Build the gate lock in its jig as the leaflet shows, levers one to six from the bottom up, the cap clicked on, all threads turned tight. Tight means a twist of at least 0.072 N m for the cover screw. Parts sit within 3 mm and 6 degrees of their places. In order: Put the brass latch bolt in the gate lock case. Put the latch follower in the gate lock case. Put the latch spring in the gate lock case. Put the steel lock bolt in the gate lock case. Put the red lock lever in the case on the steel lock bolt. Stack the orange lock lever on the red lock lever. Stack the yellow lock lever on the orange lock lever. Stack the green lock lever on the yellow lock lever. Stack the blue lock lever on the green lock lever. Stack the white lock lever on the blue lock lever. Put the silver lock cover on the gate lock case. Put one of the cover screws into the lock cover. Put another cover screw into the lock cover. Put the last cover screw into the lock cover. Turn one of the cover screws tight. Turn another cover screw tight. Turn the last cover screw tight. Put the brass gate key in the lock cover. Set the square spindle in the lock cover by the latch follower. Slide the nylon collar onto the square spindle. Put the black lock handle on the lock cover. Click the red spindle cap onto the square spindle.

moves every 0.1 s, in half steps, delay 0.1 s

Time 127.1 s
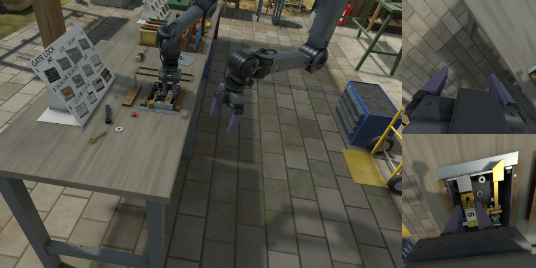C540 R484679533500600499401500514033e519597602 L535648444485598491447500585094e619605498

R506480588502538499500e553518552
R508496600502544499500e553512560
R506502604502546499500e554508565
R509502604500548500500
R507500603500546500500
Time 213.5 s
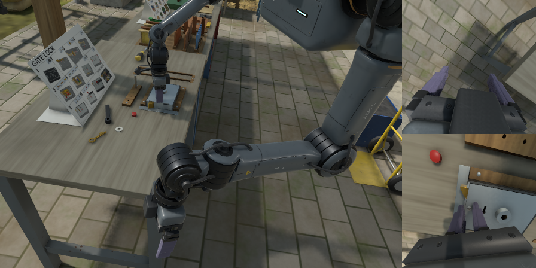C540 R473680519500600500476500597020e524566551 L491648336483598495470500596094e586605367

hold
R500500500500500500480
hold
hold
hold
hold
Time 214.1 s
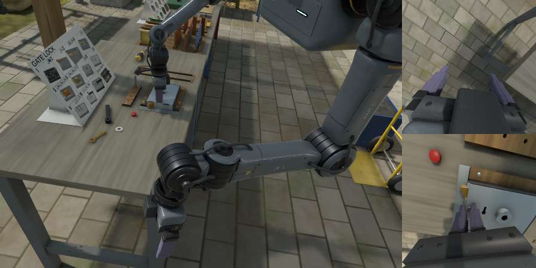C540 R473681520500600500476500597009e524566550 L491648336483598495470500596094e586605367

hold
hold
hold
R499500498500546500500
R500500497500592500500
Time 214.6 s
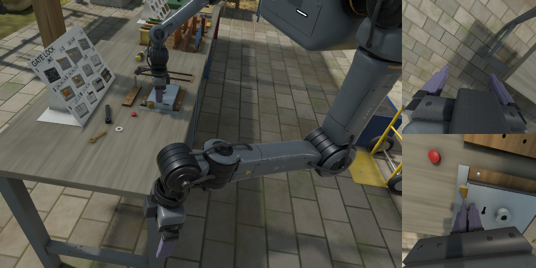C540 R473681520500600500481500598008e524566550 L491648336483598495470500596094e586605367

R499500498500608500500
R499500498500610500500e530528489
R499500498500610500500
R500500500500608500500
R500500500500610500500
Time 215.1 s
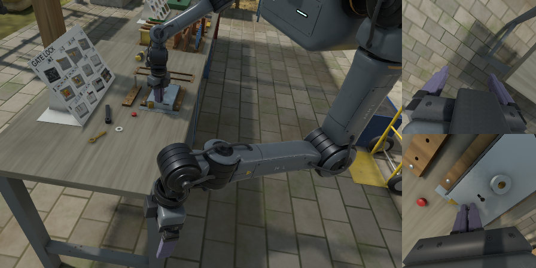C540 R473681519500600500574500567008e530573548 L491648336483598495470500596094e586605367

R500500500500610500500
R500500500500610500500e531534475
R500500500500610500500
R502500499500610500500
R502500499500608500500
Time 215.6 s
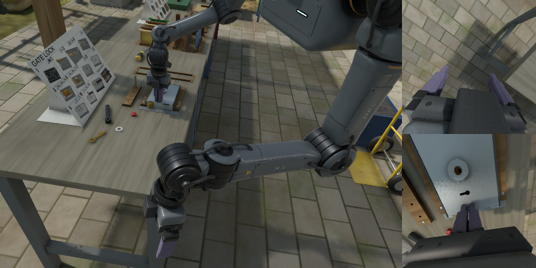C540 R473681519500600500595500469008e538581542 L491648335483598495470500596094e586605367

R502500499500608500500
R502500499500608500500e529538454
R502500499499608498500
R503500497499610498500
R503500497500610500500
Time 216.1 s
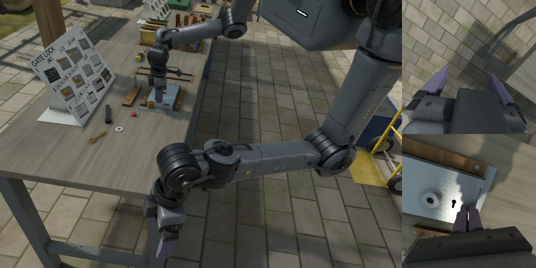C540 R473681520500600500522500402008e545591531 L491648336483598495470500596094e586605367

R503500497500608500500
R503500497497608500500
R502500496497608500500
R502500496499608498500
R502500496499610498500
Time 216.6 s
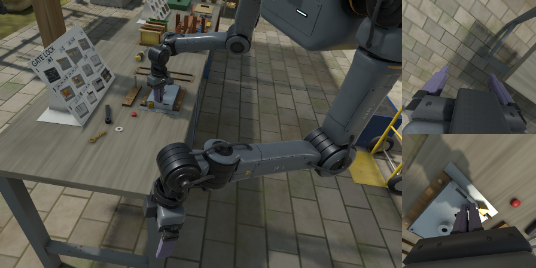C540 R473681520500600500426500432008e550599514 L491648336483598495470500596094e586605367

R502500496500610500500
R502500496500608500500
R502500496497608500500
R500500494497608500500
R499500496500610500500
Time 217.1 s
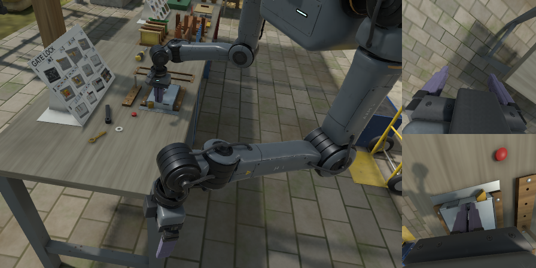C540 R473681520500600500404500530008e553604496 L491648336483598495470500596094e586605367

R499500496500610500500
R499498496498608501500
R497498497498608501500
R497498497498610501500e488502462
R499498498498608501500e479500457
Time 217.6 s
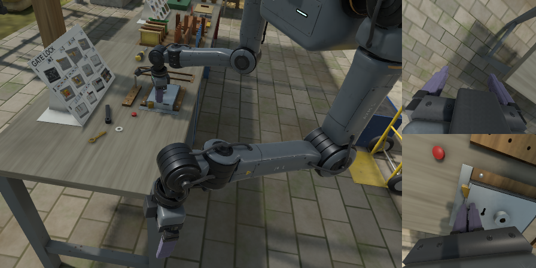C540 R473681520500600500478500597008e554605486 L491648336483598495470500596094e586605367

R499498498500608500500e463498458
R499498498500602500510e453496461
R499498498500564500506
hold
hold
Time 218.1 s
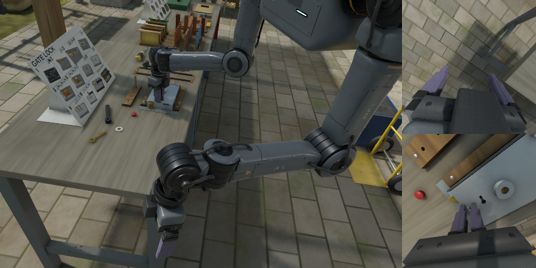C540 R473681519500600500555500584018e546604476 L491648336483598495470500596094e586605367

hold
hold
R498500501500492500500
R498500501500454500500
R500500500500412500500
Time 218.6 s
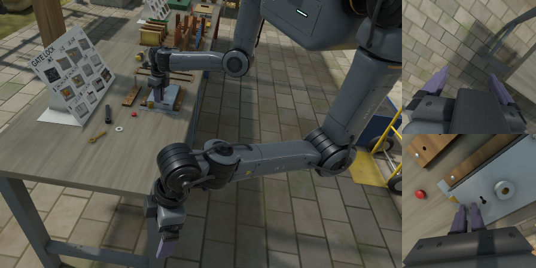C540 R473681519500600500549500587014e546604477 L491648336483598495470500596094e586605367

R502500499500394500500
R500500500500392500500
R498500501498392501500
R498500501498390501500
R500500500500392500500
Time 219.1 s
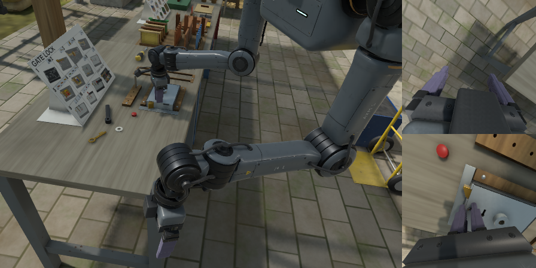C540 R473681519500600500452500588014e552605481 L491648336483598495470500596094e586605367

R500500500500392500500
R500500500498392501500
R500500500498392501500
R499500498500392500500e501500531
R500500500500392500500
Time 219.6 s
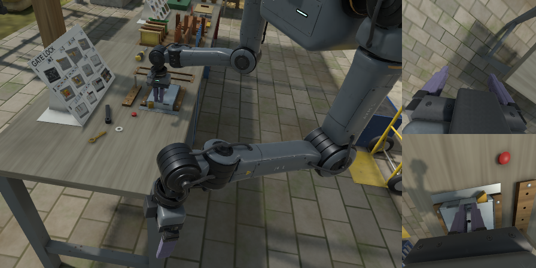C540 R473681519500600500400500503014e554605486 L491648336483598495470500596094e586605367

R501498502500392500500
R502500499499392498500
R499500498499390498500e487494546
R497500500500390500500
R501500502500392500500
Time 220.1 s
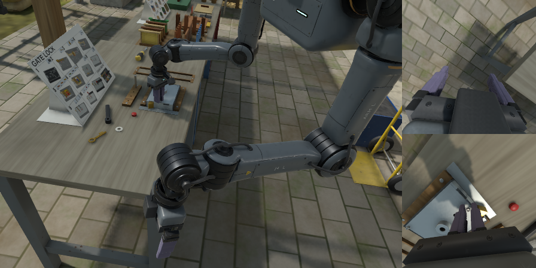C540 R473680519500600501448501415014e553604497 L491648335483598495470500596094e586605367

R502500499499392498500
R500500500499392498500
R498500501500392500500
R501500502500392500500
R502500499499394498500
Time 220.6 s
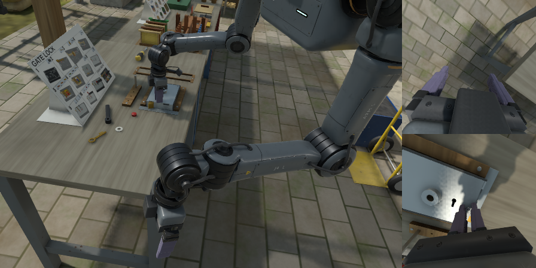C540 R473681520500600501548501412014e550599515 L491648336483598495470500596094e586605367

R499500498499392498500
R500500500498392501500
R501500502498392501500
R501500502500392500500e476466545
R497498500500392500500
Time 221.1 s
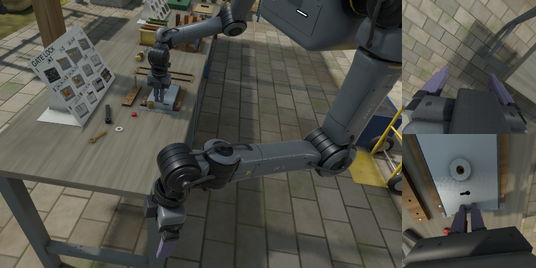C540 R473681520500600500600500497014e545589533 L491648336483598495470500596094e586605367

R499498498500392500500
R498498501500392500500e474466534
R500500500500390500500
R499500498500390500500
R500500500500392500500
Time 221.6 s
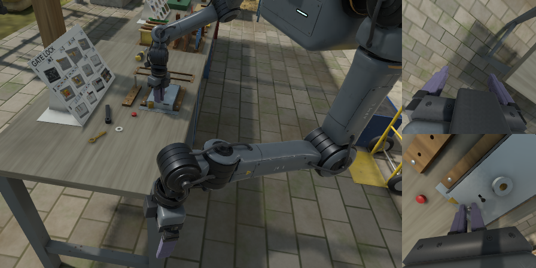C540 R473681519500600501553500585014e537580543 L491648336483598495470500596094e586605367

R500500500499392498500e475472520
R500500500499398498500
R500500500500438500500
R498498501498480501500
hold
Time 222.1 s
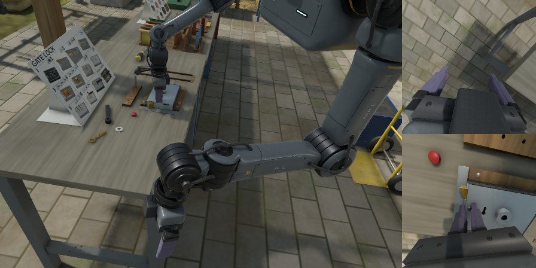C540 R473681519500600500476500597014e530572548 L491648336483598495470500596094e586605367

R500500500500500500486
hold
hold
hold
R502500499
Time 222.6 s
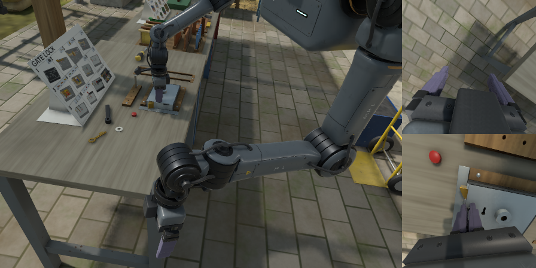C540 R473680520500600500476500597008e530572548 L491648336483598495470500596094e586605367

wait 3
R502500499500546500500
R502500499500592500500e525528483
R502500499500608500500
R502500499499610498500
R502500499499610498500
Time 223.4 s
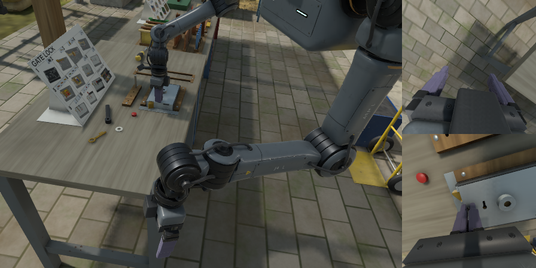C540 R473680520500600501530499595008e534577545 L491648336483598495470500596094e586605367

R500500497500610500500e530538468
R502500496500610500500
R502500496498610501500
R500500497497610500500e528538457
R500500497497610500500
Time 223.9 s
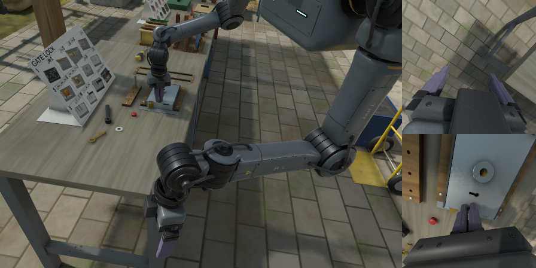C540 R473680520500600501598500522008e542586537 L491648336483598495470500596094e586605367

R500500497500612500500
R500500497500610500500
R500500497497610500500e520536435
R500500497497610500500
R499500496500610500500
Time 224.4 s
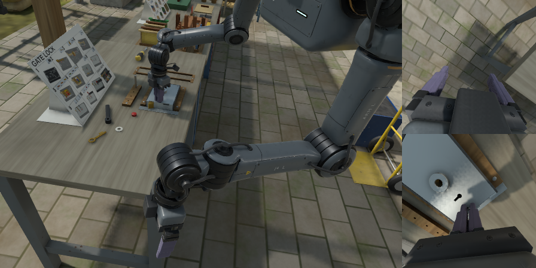C540 R473681520500600500568500426008e548596523 L491648336483598495470500596094e586605367

R499500496500610500500
R499500496498610501500
R500500497498610501500
R500500497497610500500
R500500497497612500500
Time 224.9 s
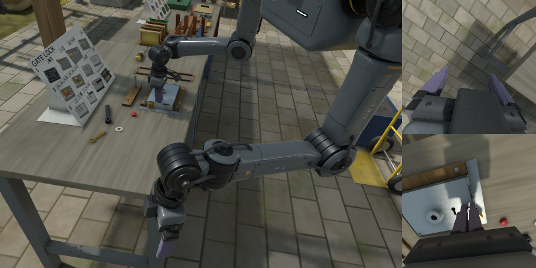C540 R473681520500600501471501404008e552603504 L491648336483598495470500596094e586605367

R499500498498612501500
R499500498498610501500
R499500498498610501500
R499500498498612501500
R499500498498612501500
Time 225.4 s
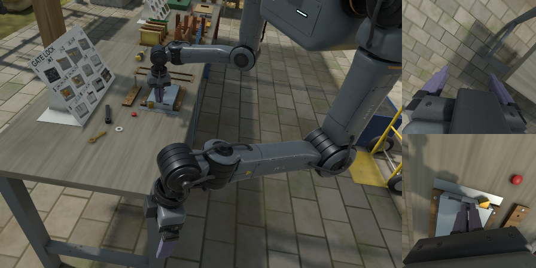C540 R473681520500600501403500477008e554605490 L491648336483598495470500596094e586605367

R499500498498610501500
R500500497498610501500
R500500497498610501500
R502500499499610498500
R502500499499610498500e486498483
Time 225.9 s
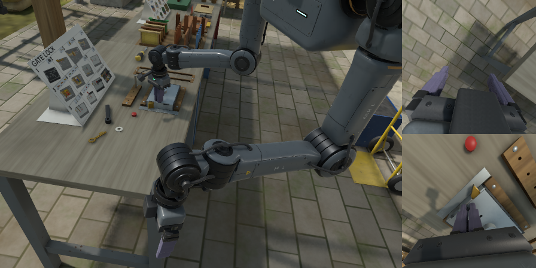C540 R473681520500600501431499573008e553605483 L491648336483598495470500596094e586605367

R502500499498612501500
R502500499498612501500
R502500499500610500500
R502500499499602498510e477498486
R502500499499564498506
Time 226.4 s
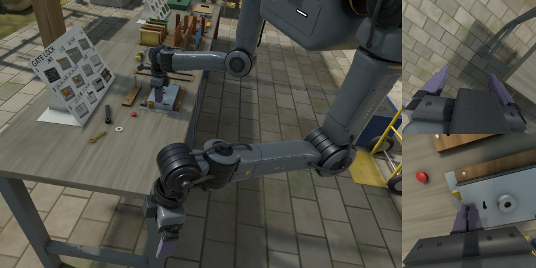C540 R473681520500600501528499596008e548604477 L491648336483598495470500596094e586605367

R502500499500524500500
hold
R500500500500492500500
R498498501500454500500
R498498501500412500500
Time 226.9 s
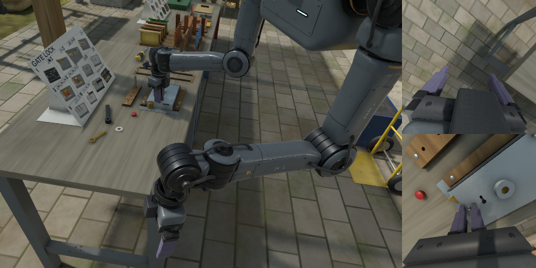C540 R473681519500600500553500585014e546604476 L491648336483598495470500596094e586605367

R500500500500394500500
R500500500500390500500
R500500500500392500500
R500500500500392500500
R500500500497392500500
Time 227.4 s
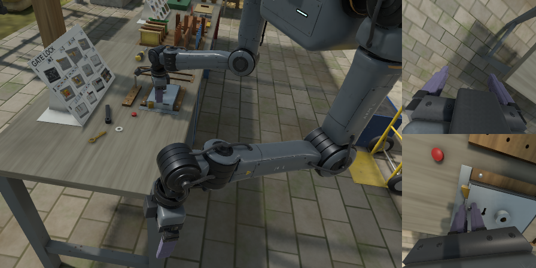C540 R473681519500600501461499592014e552605481 L491648336483598495470500596094e586605367

R500500500497392500500
R500500500500392500500e508500527
R500500500500392500500
R500500500500392500500
R499500498498392501500
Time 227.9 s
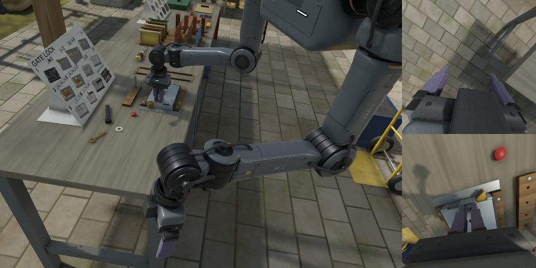C540 R473681520500600501401500513014e554605488 L491648336483598495470500596094e586605367

R502500499497392500500
R500500500500390500500e492496542
R497500500500392500500
R500500500500392500500
R500500500500392500500
